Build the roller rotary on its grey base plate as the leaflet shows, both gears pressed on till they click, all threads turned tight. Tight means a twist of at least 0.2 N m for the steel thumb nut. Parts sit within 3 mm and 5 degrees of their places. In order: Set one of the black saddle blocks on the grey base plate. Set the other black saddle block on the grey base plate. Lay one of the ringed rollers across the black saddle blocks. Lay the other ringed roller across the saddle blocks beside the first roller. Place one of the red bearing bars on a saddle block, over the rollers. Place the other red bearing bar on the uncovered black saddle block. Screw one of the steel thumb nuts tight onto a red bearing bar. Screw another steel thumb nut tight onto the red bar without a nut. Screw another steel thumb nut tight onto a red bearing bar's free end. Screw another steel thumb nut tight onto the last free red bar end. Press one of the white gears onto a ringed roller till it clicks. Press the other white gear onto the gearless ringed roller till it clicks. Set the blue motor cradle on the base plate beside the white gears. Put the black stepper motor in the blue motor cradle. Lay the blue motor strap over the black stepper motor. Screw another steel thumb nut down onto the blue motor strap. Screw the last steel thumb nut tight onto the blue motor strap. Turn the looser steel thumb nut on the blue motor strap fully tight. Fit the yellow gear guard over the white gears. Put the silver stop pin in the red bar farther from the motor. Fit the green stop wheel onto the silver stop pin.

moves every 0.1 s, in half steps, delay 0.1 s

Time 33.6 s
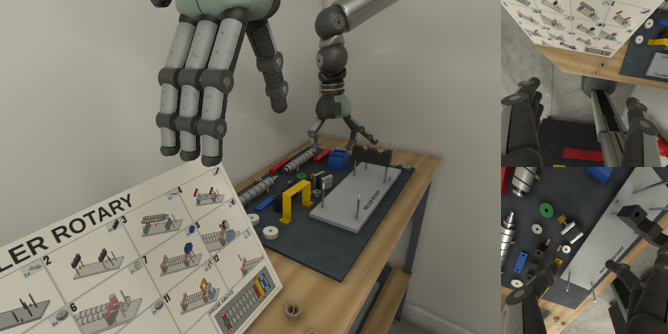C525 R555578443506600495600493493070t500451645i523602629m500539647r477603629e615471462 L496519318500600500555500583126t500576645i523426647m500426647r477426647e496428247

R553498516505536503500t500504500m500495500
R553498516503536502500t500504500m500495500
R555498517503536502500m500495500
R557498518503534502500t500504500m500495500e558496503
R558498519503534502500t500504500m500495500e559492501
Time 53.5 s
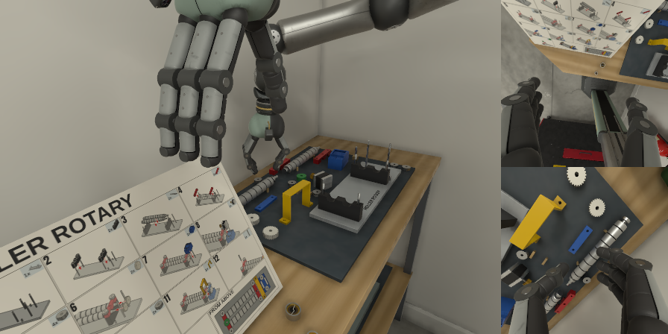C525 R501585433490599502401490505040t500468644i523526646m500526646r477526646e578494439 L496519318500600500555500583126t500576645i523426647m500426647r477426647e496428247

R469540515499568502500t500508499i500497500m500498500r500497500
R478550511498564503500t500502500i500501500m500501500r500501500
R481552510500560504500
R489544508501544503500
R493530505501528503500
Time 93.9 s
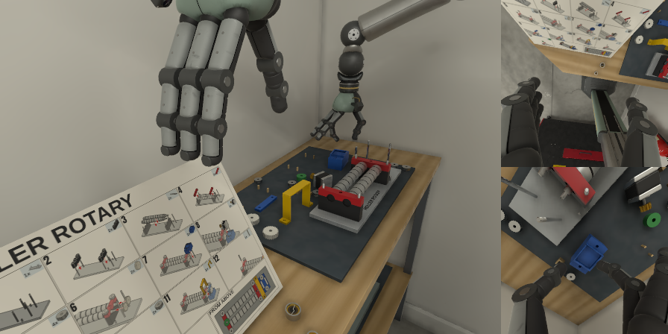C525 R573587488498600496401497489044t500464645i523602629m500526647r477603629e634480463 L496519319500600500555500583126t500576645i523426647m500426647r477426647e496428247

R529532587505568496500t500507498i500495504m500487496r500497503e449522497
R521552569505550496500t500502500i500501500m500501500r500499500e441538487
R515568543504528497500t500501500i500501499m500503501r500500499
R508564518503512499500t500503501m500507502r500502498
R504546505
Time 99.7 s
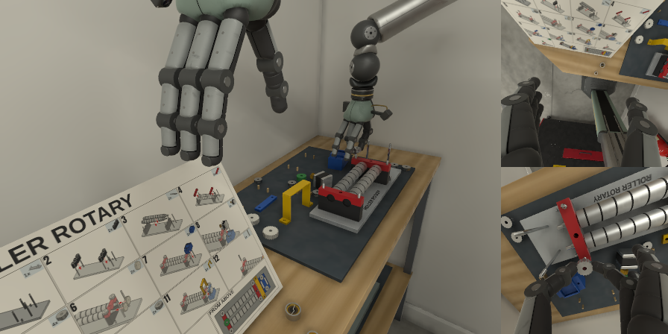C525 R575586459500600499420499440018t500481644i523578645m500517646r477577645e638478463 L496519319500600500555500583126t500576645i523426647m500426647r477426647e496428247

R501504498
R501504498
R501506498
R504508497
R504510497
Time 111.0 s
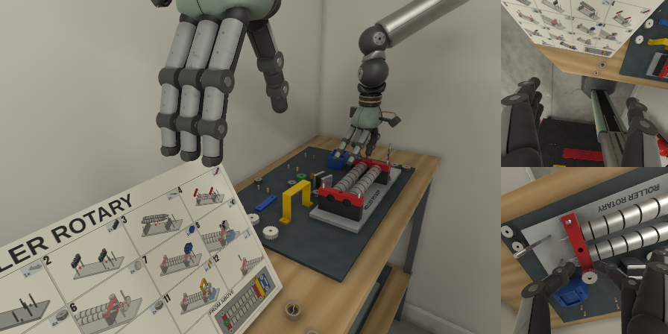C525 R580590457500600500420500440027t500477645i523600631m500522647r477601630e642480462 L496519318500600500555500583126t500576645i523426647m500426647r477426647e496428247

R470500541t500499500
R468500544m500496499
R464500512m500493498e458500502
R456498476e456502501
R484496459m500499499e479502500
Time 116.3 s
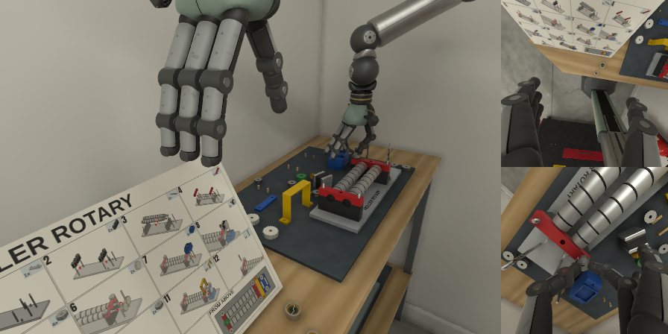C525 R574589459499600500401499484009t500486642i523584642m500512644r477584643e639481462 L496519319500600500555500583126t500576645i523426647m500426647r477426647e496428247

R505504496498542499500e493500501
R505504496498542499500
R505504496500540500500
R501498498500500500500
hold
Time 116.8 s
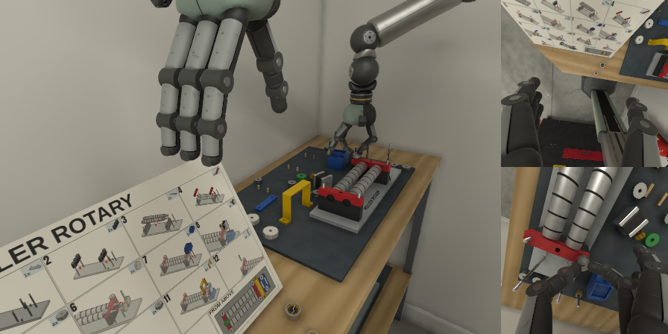C525 R574589459499600500402499519009t500486642i523579644m500512644r477584643e639481462 L496519319500600500555500583126t500576645i523426647m500426647r477426647e496428247

hold
hold
hold
R501498498500502500500
R501498498500514500500
R501498498500526500500
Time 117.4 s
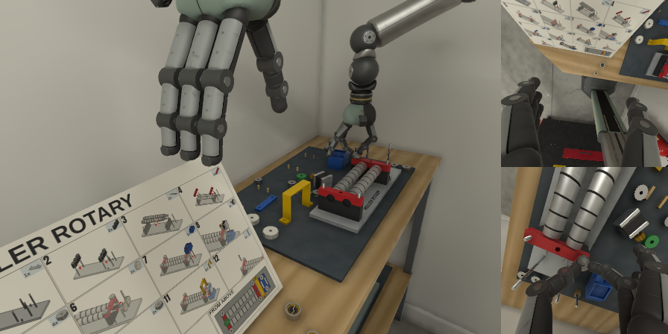C525 R574589459499600500401499514009t500486642i523579644m500512644r477584643e638481462 L496519319500600500555500583126t500576645i523426647m500426647r477426647e496428247

R501498498500534500500
R501498498500536500500
R501498498500538500500
R501498498500536500500
R501498498499524502500
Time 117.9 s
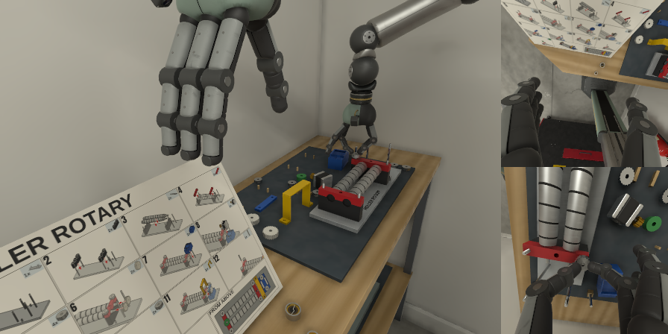C525 R574589460500600500410500544009t500486642i523579644m500512644r477584643e639482462 L496519319500600500555500583126t500576645i523426647m500426647r477426647e496428247

hold
hold
Rt500531480i500499501m500454462
Rt500523487i500505498m500463475
Rt500505498i500513493m500488495r500510493
Rt500490502i500518489m500509502r500515489
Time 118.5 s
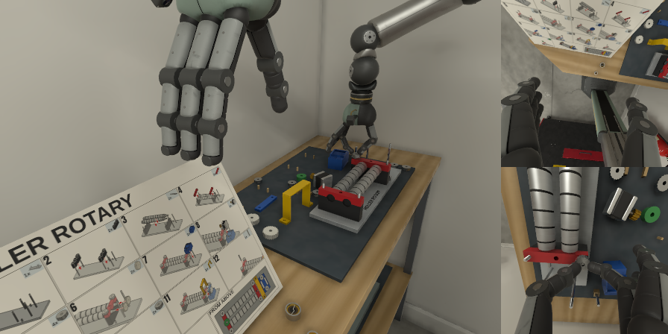C525 R574589460499600500413499549009t500486642i523581644m500512644r477584643e639482462 L496519319500600500555500583126t500576645i523426647m500426647r477426647e496428247

Rt500488503i500516489m500513503r500516489
Rt500486503i500513491m500516503
Rt500487503i500508494m500508501
Rt500489502r500506495
R503496499t500498501m500499500
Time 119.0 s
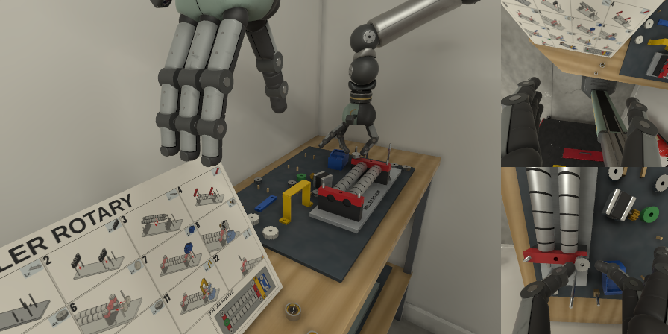C525 R574589460499600499414499550035t500473645i523602630m500525647r477599632e639482462 L496519319500600500555500583126t500576645i523426647m500426647r477426647e496428247

R504480497t500502500
R507462499500502500500t500504499
R531448506500512500500
R564444513501524498500
R597458520501538498500
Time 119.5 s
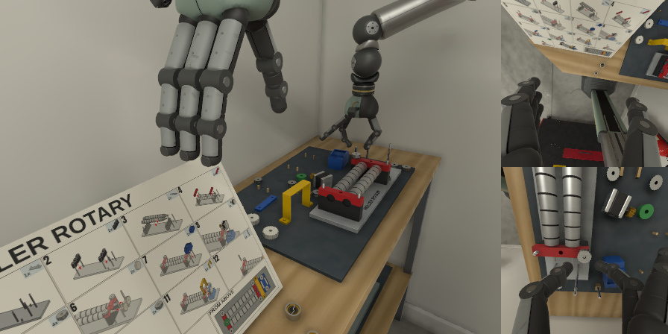C525 R577582460499600500416499554033t500473645i523603629m500524647r477602630e644479462 L496519319500600500555500583126t500576645i523426647m500426647r477426647e496428247

R616476526500548500500
R622496527500554500500
R619516525500558500500
R605548522500560500500
R586576518500558500500
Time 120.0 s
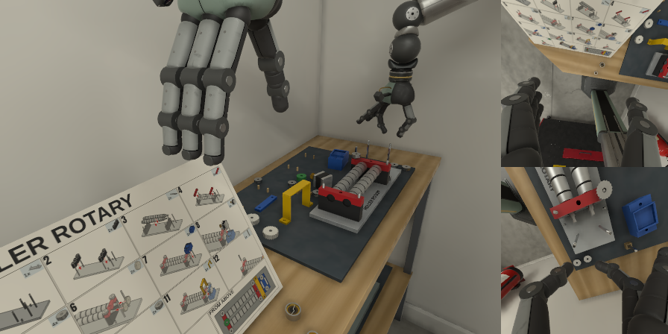C525 R606578467499600500447499585033t500474645i523603629m500524647r477602630e670472455 L496519319500600500555500583126t500576645i523426647m500426647r477426647e496428247

R558596512501550498500m500501500
R533598507503540499500
R518580501502528501500
R512550500502516501500
R506522497502508501500
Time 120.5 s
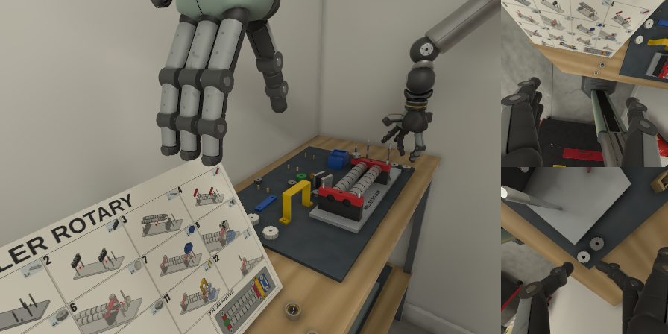C525 R620601470500600500487500599033t500474645i523603629m500525647r477602630e670476455 L496519319500600500555500583126t500576645i523426647m500426647r477426647e496428247

hold
hold
hold
R498498499
hold
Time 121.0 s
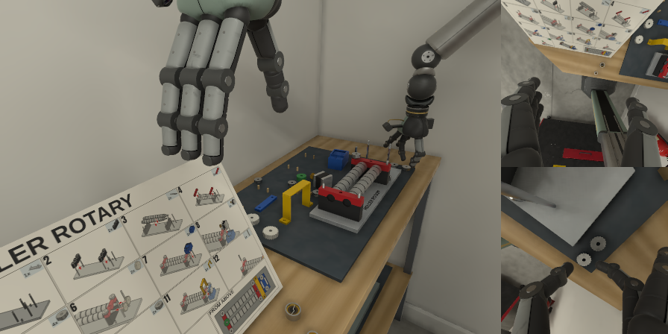C525 R621604470500600501490499600033t500474645i523603629m500525647r477602630e669477455 L496519319500600500555500583126t500576645i523426647m500426647r477426647e496428247

R498498499
hold
R499498497
hold
hold
hold
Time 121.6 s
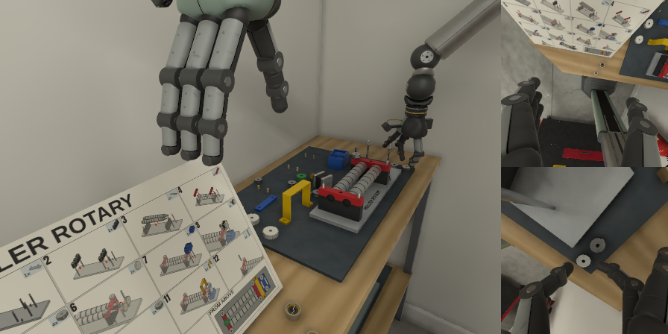C525 R620604470500600501490499600033t500474645i523603629m500525647r477602630e669477455 L496519319500600500555500583126t500576645i523426647m500426647r477426647e496428247

R501510498
R502522497498498499500e482506508
R503524495
R501518498500498500500t500501500m500498500
R505512496t500505500m500495500
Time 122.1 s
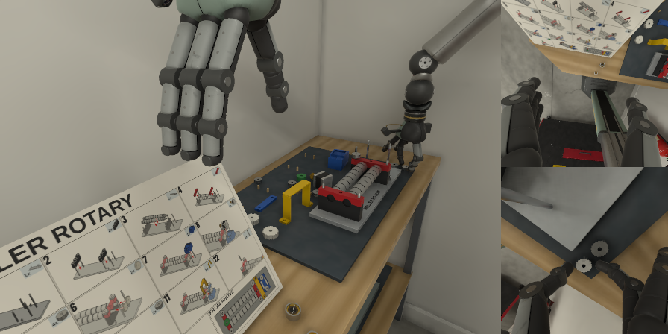C525 R620608470500600500489500599033t500474645i523603629m500525647r477602630e666478456 L496519319500600500555500583126t500576645i523426647m500426647r477426647e496428247

Rm500495500
R501498498t500505500m500495500
Rt500505500m500495500
Rt500501500m500498499
Rt500505499i500498501m500491497r500499501
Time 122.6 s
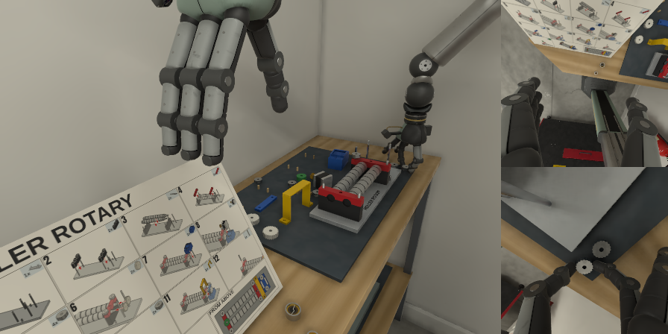C525 R621610470500600500489500599023t500479645i523603629m500519647r477602630e665479456 L496519319500600500555500583126t500576645i523426647m500426647r477426647e496428247

Rt500509497i500495504m500484494r500496504
R501496498t500512495i500494505m500481492r500492506
R501484498t500512495i500494505r500493506
R499468497500498500500t500513495i500494505m500482493r500494505
R493446492500490500500i500493505r500493505
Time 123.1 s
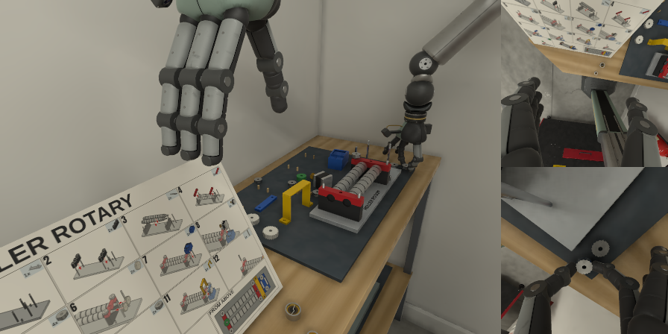C525 R621608470500600500489500599019t500480644i523596634m500517646r477596635e666479456 L496519319500600500555500583126t500576645i523426647m500426647r477426647e496428247

R484426487500476500500i500493504r500494504
R476406482500458500500i500493504
R466396474500444500500i500493504r500496503
R457400467500436500500i500493504r500495503
R446412461498432499500i500493504r500496502
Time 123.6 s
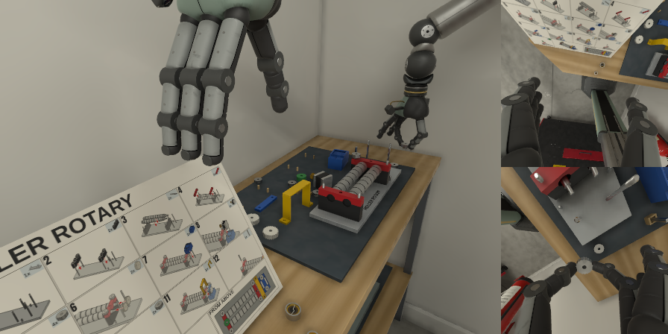C525 R613583465499600500450499586019t500480644i523585642m500517646r477587641e674471453 L496519319500600500555500583126t500576645i523426647m500426647r477426647e496428247

R436434455499432497500i500493504r500499500
R428454448501432498500r500499500
R426474447500432500500r500497502
R425486446498430499500
R425494445498432499500e414514527
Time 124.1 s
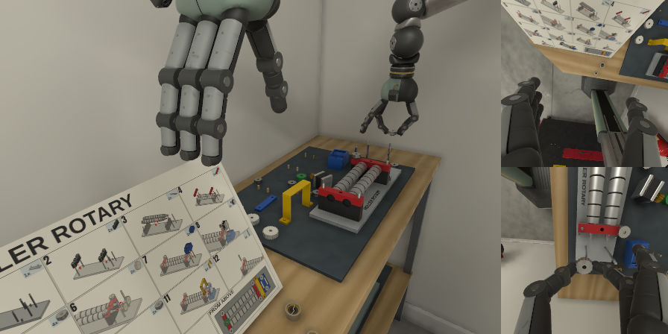C525 R596572454500600500410500545019t500480644i523578645m500517646r477584643e665473457 L496519319500600500555500583126t500576645i523426647m500426647r477426647e496428247

R424498444500432500500e413512525
R426498447500434500500r500501499e410514518
R425498445500432500500e407512515
R425498446499432502500e403496510
R424500444499432502500r500499500e390480505
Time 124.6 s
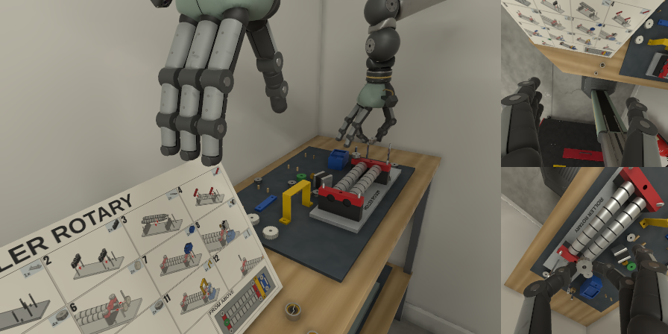C525 R573572438500600500403500475019t500480644i523578645m500517646r477583643e636476463 L496519319500600500555500583126t500576645i523426647m500426647r477426647e496428247

R423500445500434500500r500497501e389486498
R420502442500432500500e388500488
R416510437500432500500r500496501e385506480
R414522436499434502500
R424538444499442502500
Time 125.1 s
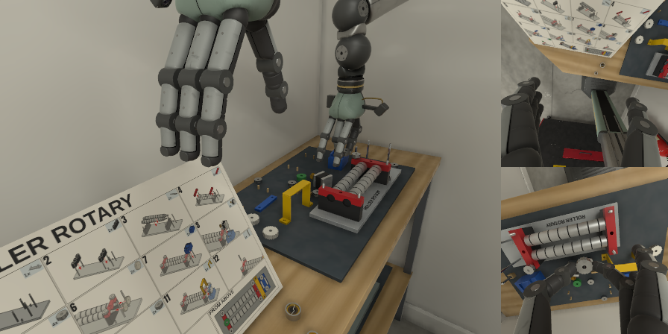C525 R553574424500600500432500427019t500480644i523578645m500517646r477578645e612474461 L496520319500600500555500583126t500576645i523426647m500426647r477426647e495428247

R438552454500450500500
R460550469500466500500
R477534483499482502500
R492516493501492503500
hold
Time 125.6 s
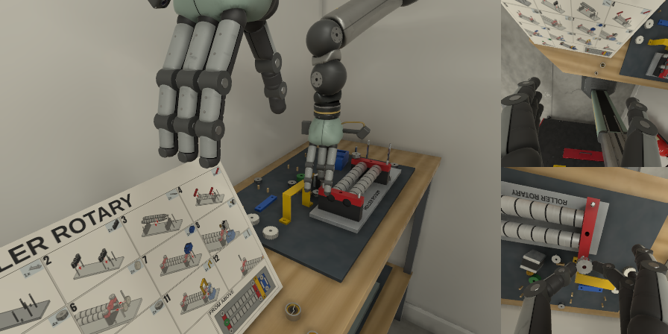C525 R540585415501600500460500408019t500480644i523578645m500517646r477577645e594481454 L495519318500600500555500583126t500576645i523426647m500426647r477426647e496428247

hold
hold
hold
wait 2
R504498500
hold
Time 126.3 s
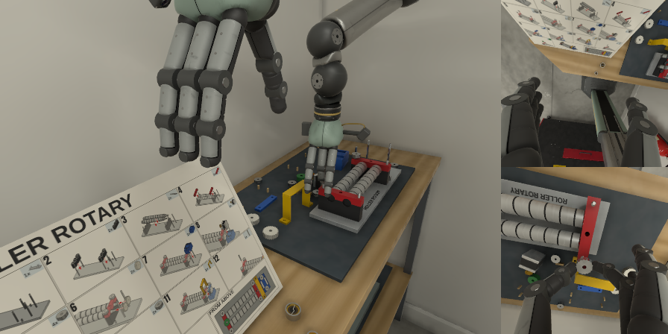C525 R540585415500600500461500408019t500480644i523578645m500517646r477577645e593481453 L496519318500600500555500583126t500576645i523426647m500426647r477426647e496428247

R504498500
hold
hold
R502502501
R500504504498500499500
R499508506497502498500
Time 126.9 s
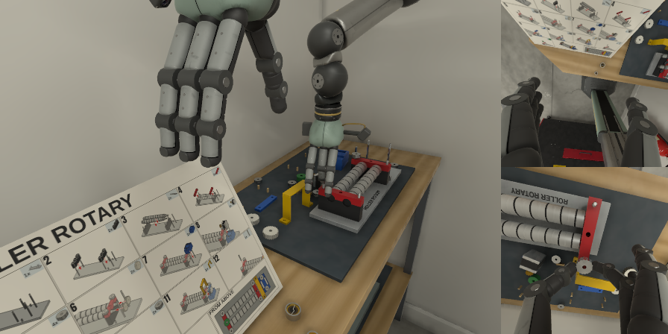C525 R541586416500600500461500408019t500480644i523578645m500517646r477577645e594481453 L496519318500600500555500583126t500576645i523426647m500426647r477426647e496428247

R500506504
R502504501
R503504499
R503506499
R503508499
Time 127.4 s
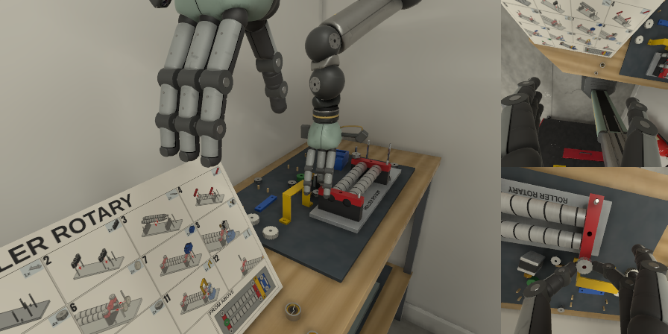C525 R540587416501600499460499409019t500480644i523578645m500517646r477577645e594483453 L496519318500600500555500583126t500576645i523426647m500426647r477426647e496428247

R503508499
R503508499
R503508499
R503506499
hold
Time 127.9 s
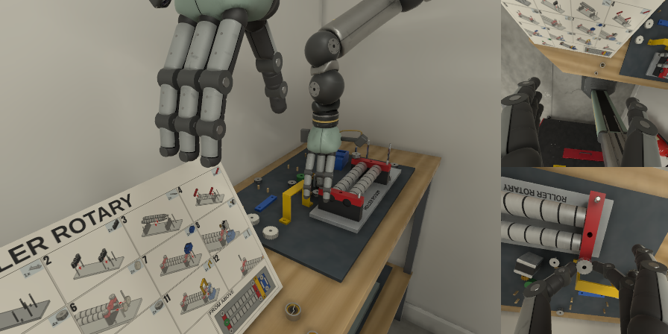C525 R540590416501600499460499408019t500480644i523578645m500517646r477577645e593484453 L496519318500600500555500583126t500576645i523426647m500426647r477426647e496428247

hold
R503498499
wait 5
Rt500506498m500490497
Rt500501500m500499500
R504500497t500499500m500501500
R506500497502500501500
R518500496t500499500m500501500
R526500498501500503500t500499500i500502499m500501500r500502499
